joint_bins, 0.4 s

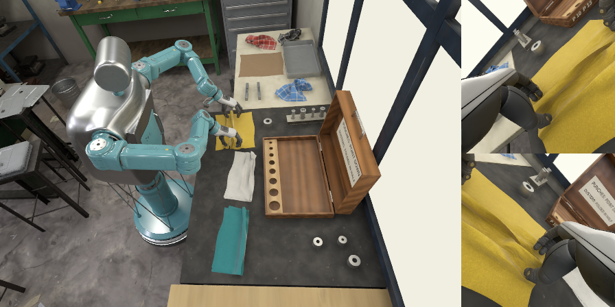R joints 95 5 -104 99 -138 83 -78, 500 52 15, 3 1 -100, 100 2 3, 42, tips 15 20 124, 21 77 125, 4 76 125. L joints 85 65 -96 127 33 -66 79, 493 257 15, 4 0 -100, -100 -3 -4, 40, tips 15 -22 124, 21 -77 126, 4 -77 126. Torso joints 222. Base. Camera 675 -815 1005, -13 63 -77, 99 6 -12

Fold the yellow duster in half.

128 127 128 127 127 129 129 4 131 161 120 127 113 125 128 119 125 127 128 128 127 127 129 129 21 129 98 122 128 140 125 128 134 126 128 128 128 128
